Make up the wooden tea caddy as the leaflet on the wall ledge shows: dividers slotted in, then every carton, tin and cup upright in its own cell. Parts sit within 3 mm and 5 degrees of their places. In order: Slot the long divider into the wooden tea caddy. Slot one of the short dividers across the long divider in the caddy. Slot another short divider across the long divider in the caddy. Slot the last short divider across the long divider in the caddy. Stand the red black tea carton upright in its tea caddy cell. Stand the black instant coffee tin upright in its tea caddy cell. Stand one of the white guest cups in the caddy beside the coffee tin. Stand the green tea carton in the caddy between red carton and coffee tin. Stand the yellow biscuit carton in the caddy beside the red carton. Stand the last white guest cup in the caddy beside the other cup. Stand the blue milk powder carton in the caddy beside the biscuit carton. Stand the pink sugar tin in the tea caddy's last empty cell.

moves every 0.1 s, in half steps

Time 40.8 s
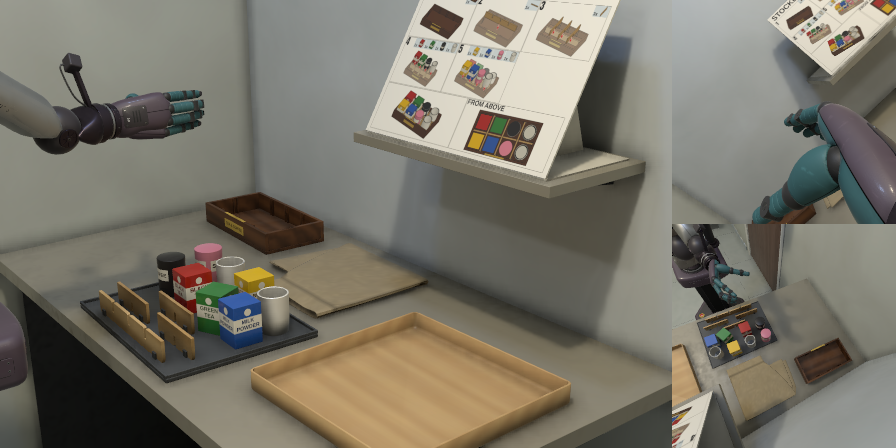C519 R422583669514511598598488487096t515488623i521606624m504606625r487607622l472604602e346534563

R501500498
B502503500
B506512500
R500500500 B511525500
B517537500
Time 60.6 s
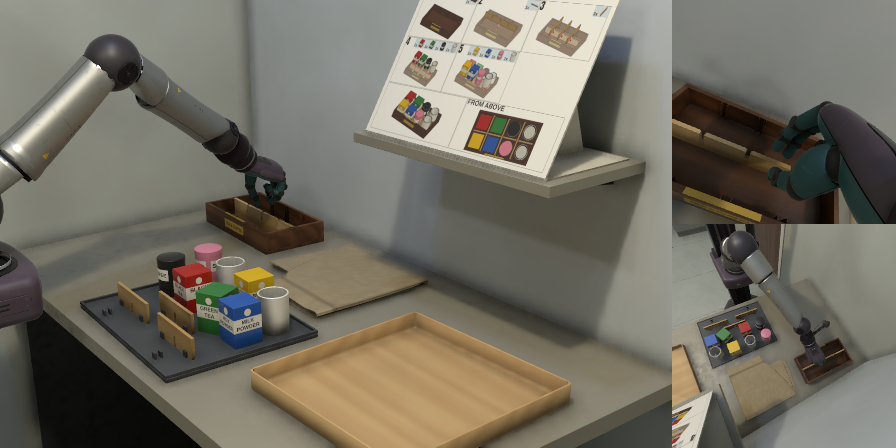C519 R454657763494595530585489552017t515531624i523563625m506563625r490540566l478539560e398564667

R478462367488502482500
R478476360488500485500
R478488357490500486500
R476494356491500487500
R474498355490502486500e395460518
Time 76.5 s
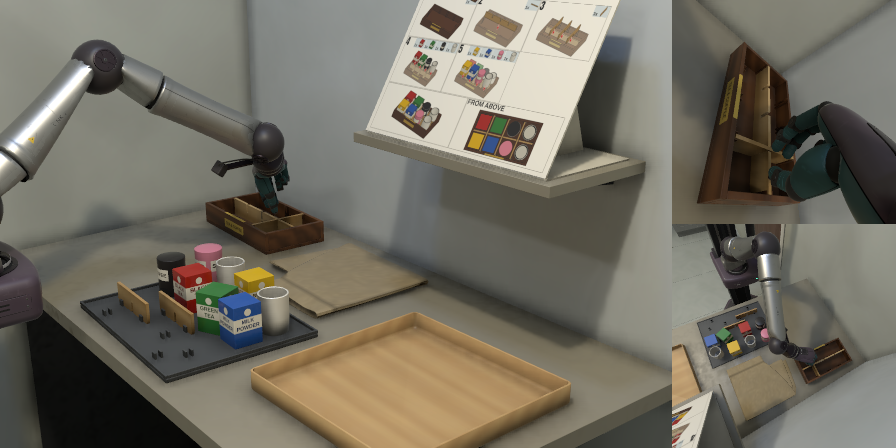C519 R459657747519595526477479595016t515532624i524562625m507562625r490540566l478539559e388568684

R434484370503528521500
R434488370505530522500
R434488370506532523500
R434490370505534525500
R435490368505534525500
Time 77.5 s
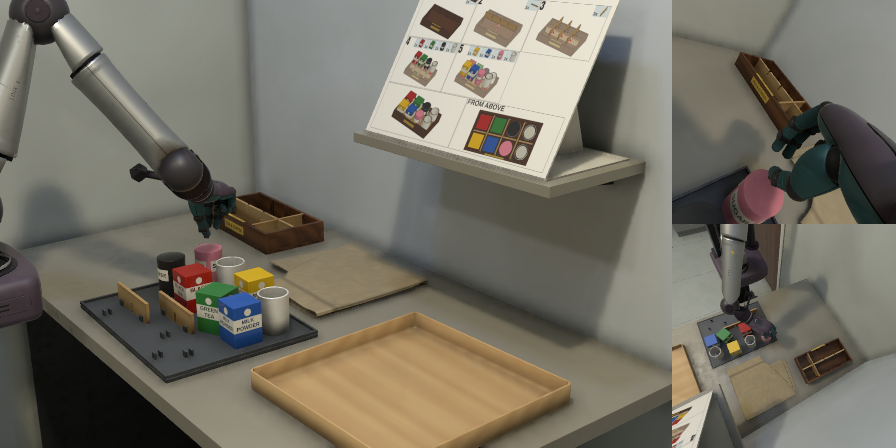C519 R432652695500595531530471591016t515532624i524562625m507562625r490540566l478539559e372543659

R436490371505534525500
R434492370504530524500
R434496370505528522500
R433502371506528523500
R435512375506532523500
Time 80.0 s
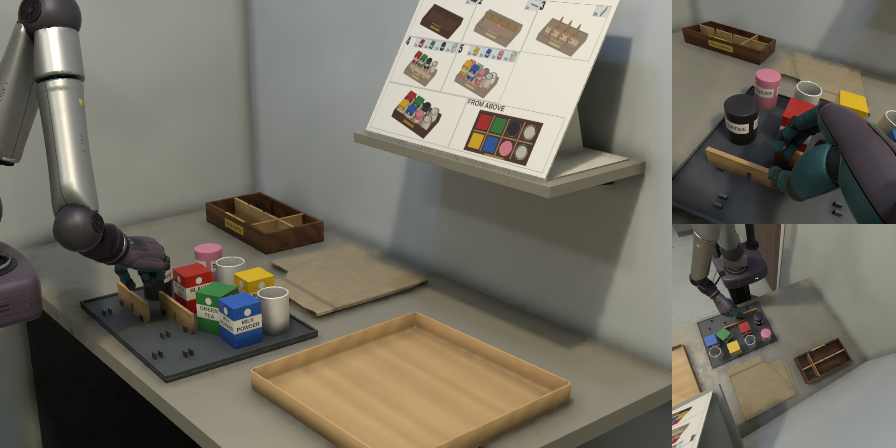C519 R408661649484587546581486557016t515531624i524562625m507562625r490540566l478539559e382544645

R498554499
R500552500
R500536500
hold
hold
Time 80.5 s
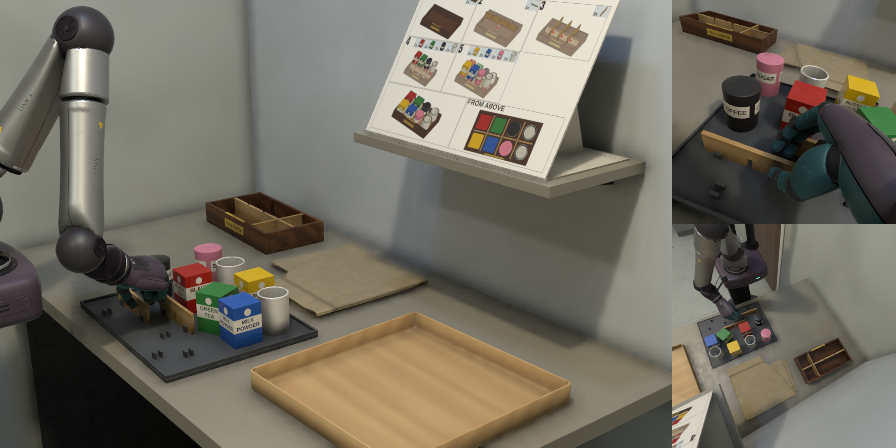C519 R408670649483587546581486557017t515531624i524562625m507563625r490540566l478539559e395552645

hold
hold
R498500499t500504500i500495500m500496500
R498502499
Rt500504500i500495500m500495500
R498504499t500503500i500494500m500495500
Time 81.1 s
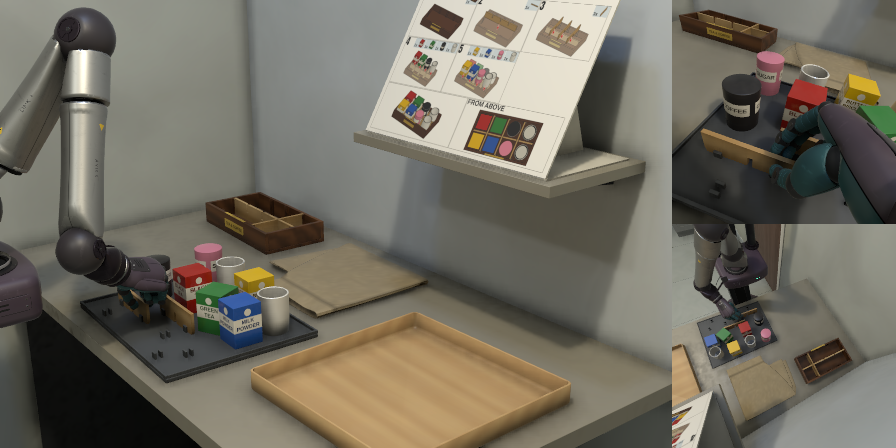C519 R408670649483587545581486557009t515534624i524558626m507559625r490540566l478539559e395552645

Rt500503500i500494500m500495500
Rt500503500i499494499m500495500
Rt500499500i499499499m500495500
Rt500504499i499497499m500499499
Rt501511496i499494498m499498498r500501498l501501498
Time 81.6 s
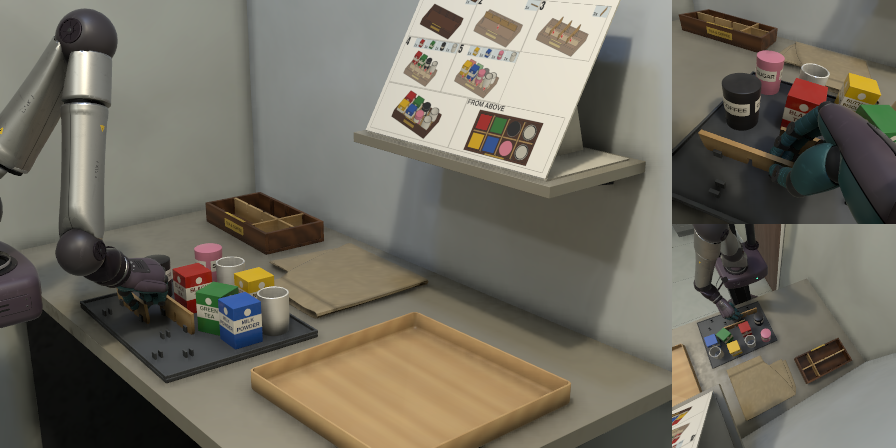C519 R408671649483587546581486557004t515534625i524553625m507553625r490540566l478539559e396553645

Rt502518494i498492498m499495497r500500497
Ri498491497m499494497l501501497
Rr500500497
R498486499t501516494i497490496m500493497r500500497l500500498
R498462499i497490496r500500497l500500498
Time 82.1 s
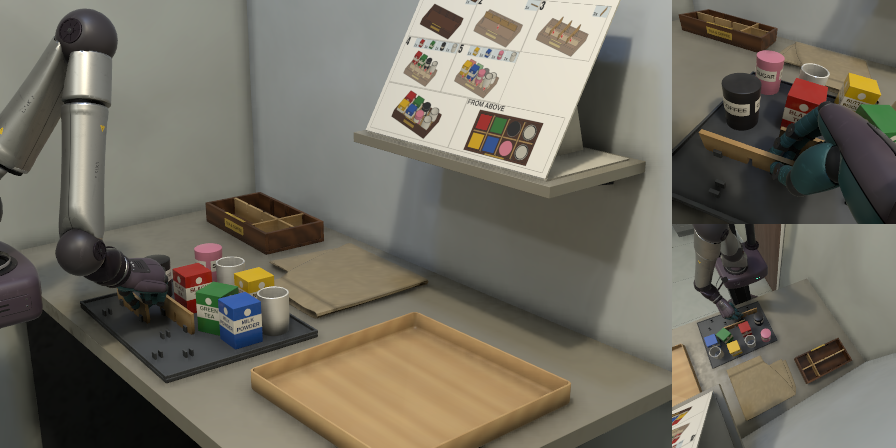C519 R408670649483587546581486557001t515537624i524553626m506553625r491540562l479540556e395552645

R498428499r500500497l500500498
R498394499
R500384507501508503500r500501497l500501498
R504396519499522509500
R511424545499536513500
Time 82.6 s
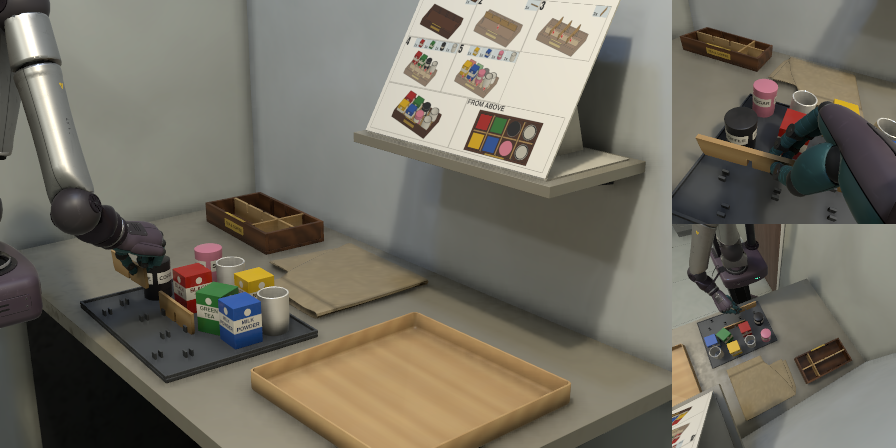C519 R408652650484587546584487553001t515537624i524552626m507553625r491541558l479541553e366537642

R523450579497542515500r499501499l500501498
R532472609499544513500
R539488628499540513500
R541500636498538511500i498491496r500501499
R541508640498536511500
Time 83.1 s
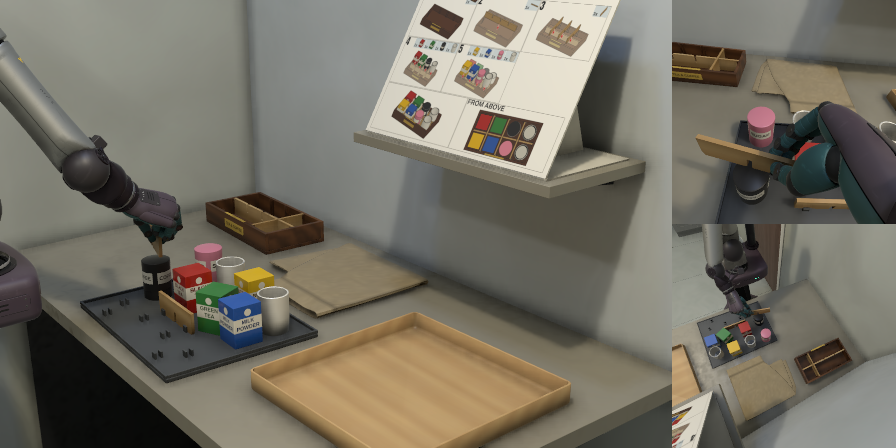C519 R415646671489587548596497528001t515537624i524552626m507553625r490542557l478542551e343533632

R539514642498536511500
R538518644499538513500
R538520644497540515500
R538520644497540515500
R535518634498540511500
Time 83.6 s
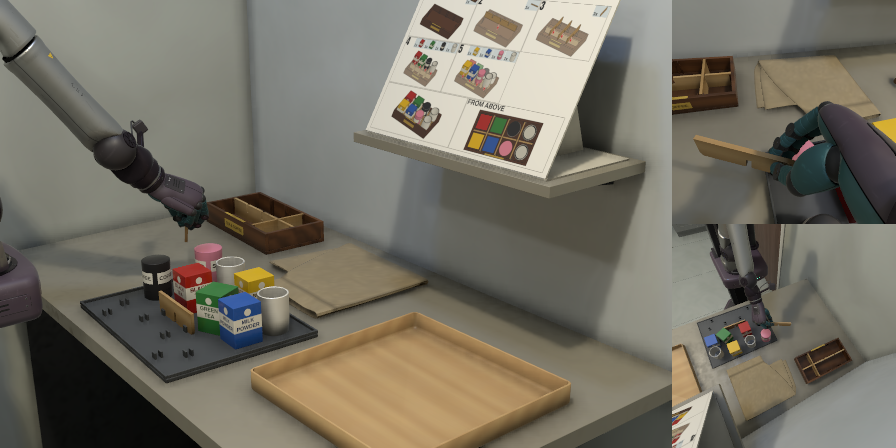C519 R424649700494587549600506501001t515537624i525552625m507553625r490542556l478542551e350535648

R532514620498540506500
R528512608498542499500
R528510608498544496500e439564644
R529510614495546492500i497492497m498492496r500501500e439576639
R530510619495548492500
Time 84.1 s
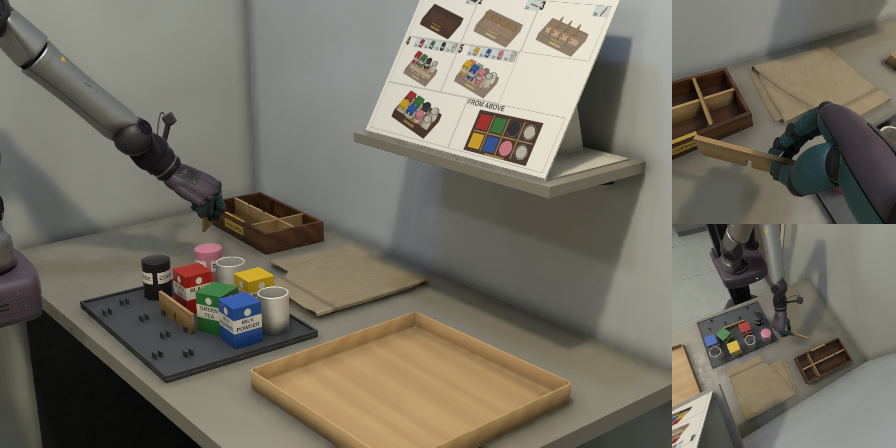C519 R431652724507588547596507472001t515537624i525552625m507553625r490542556l478542551e343545676

R531512622495550492500
R531512622495552492500
R529512621495552492500
R529514621495550492500
R530514619497550493500
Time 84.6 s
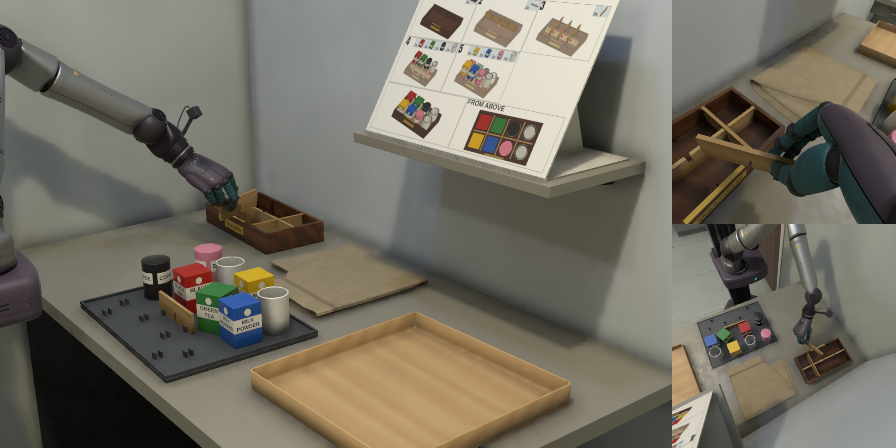C519 R438655749527589537580501439001t515537624i524552626m505553625r490543556l478542551e339566699

R531514618497548493500
R528512611496546495500
R523510591498536496500
R515508565499526497500
R508502536501514498500
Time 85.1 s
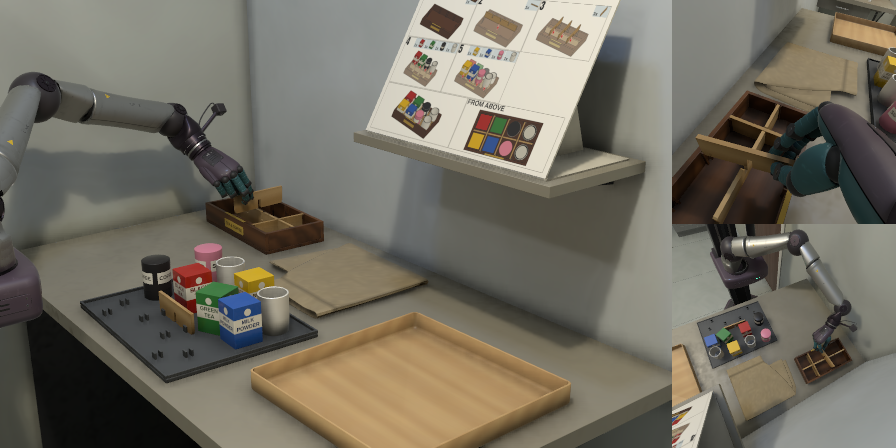C519 R444658770540588524558496419001t515537624i524552626m505553625r490543556l478542551e351590713

hold
R500498504500502500500
hold
hold
hold
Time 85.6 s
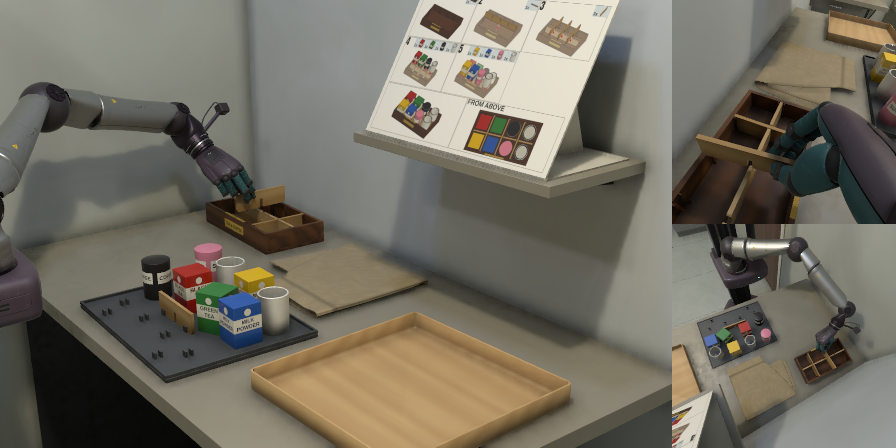C519 R445658772541588523556496417001t515537624i524552626m505553625r490543556l478542551e353594714

hold
hold
hold
R500496496
hold
hold
hold
Rl501499502
hold
hold
Rl501499501
hold
Rl501499501
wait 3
R499498494499504497500
R497502493498512496500
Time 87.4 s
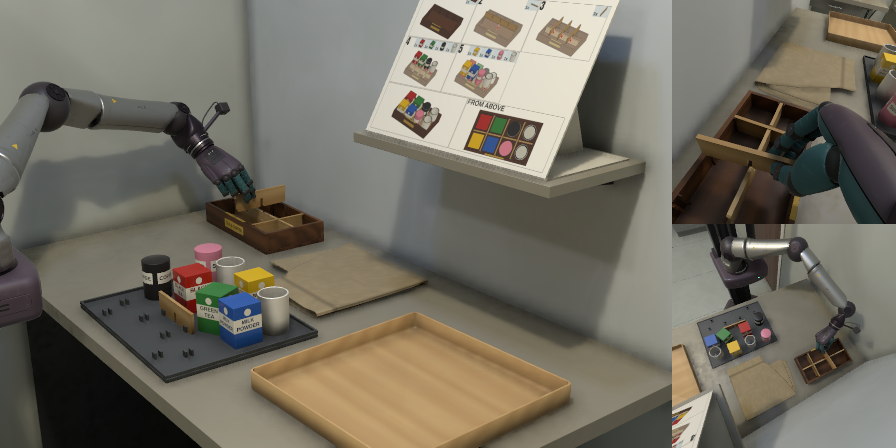C519 R445658772541588523555496417001t515537624i524552626m505553625r490543557l479540553e353594713

R497506493496516495500
R499510494
R500512496499506497500
R498512496
R498512496
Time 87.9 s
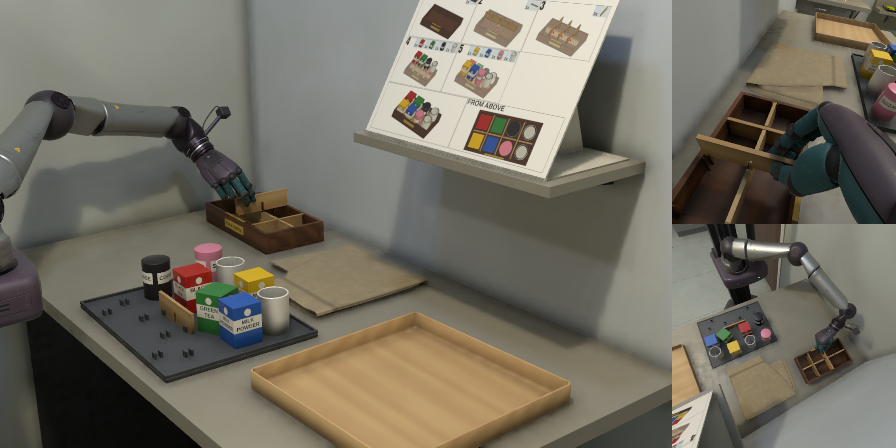C519 R445660771545588519549493413001t515537624i524552626m505553625r490543557l479540553e355598715

R499514497
R499514497
R499514497
R499512497
R499514497
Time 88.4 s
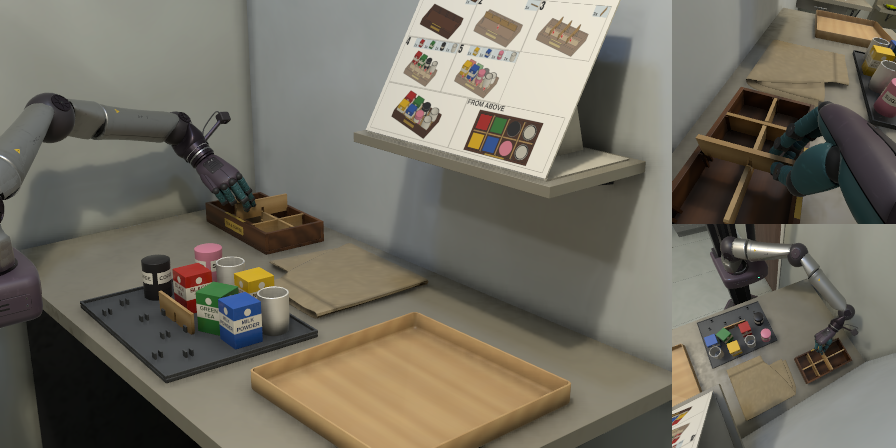C519 R445663771545587519549493413001t515537624i524552626m505553625r490543557l479540553e355600715

R499514497
R499514497
R499512497
R499512497
R499512497
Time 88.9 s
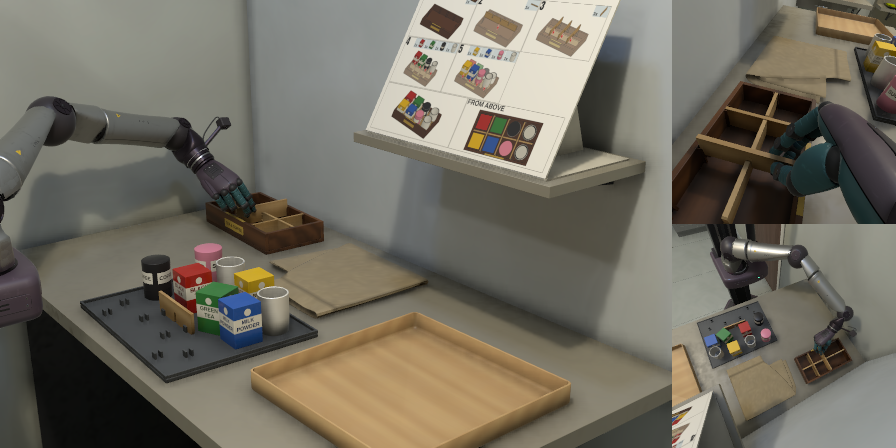C519 R445666771545588519549493413001t515537624i524552626m505553625r490543557l479540553e355602715

R499514497
R499514497
R499514497
R499512497
R499512497
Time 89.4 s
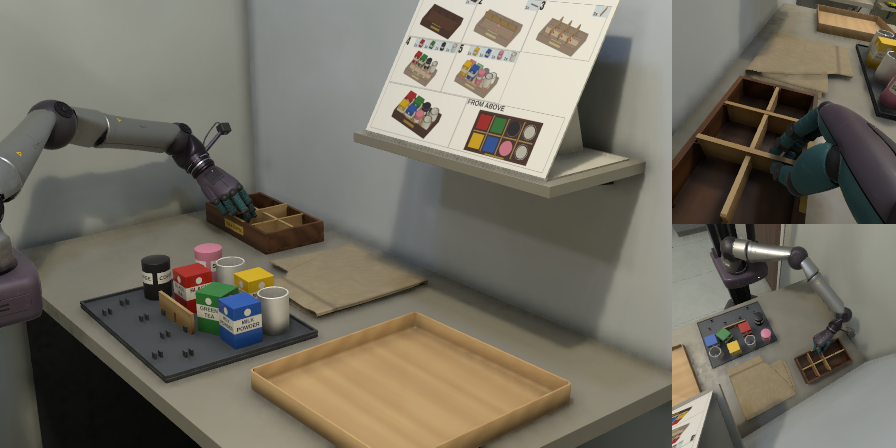C519 R445670771545588519549493413001t515537624i524552626m505553625r490543557l479540553e355603716

hold
hold
hold
Rt502515494l500499501
R499500497t501507498i499496499m500496499
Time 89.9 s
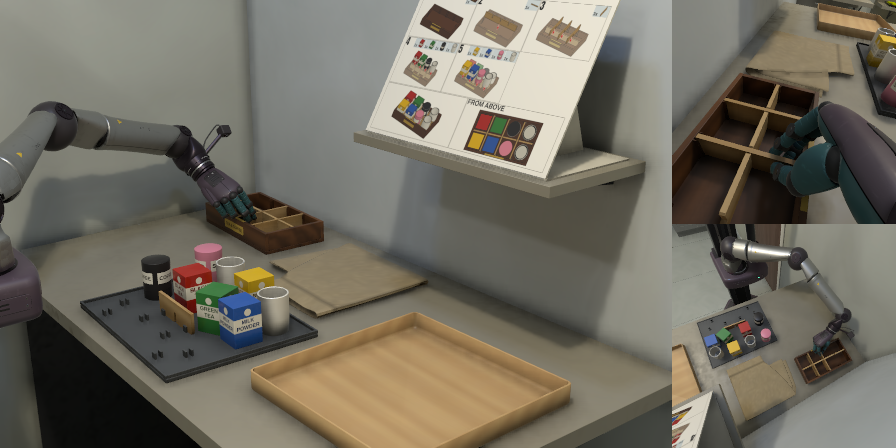C519 R445671771545587519549493413001t515537624i524552626m505553625r490543556l479539553e355604716

Rt500499500i500501500m500501500l500501500
R499502497t500498500i500502500m500502500l500501500
Rt500496500i501506501m500504500
R499500497t500494500i500511500m500508500r500499502l500500502
Rt500495500i499508500r500498504
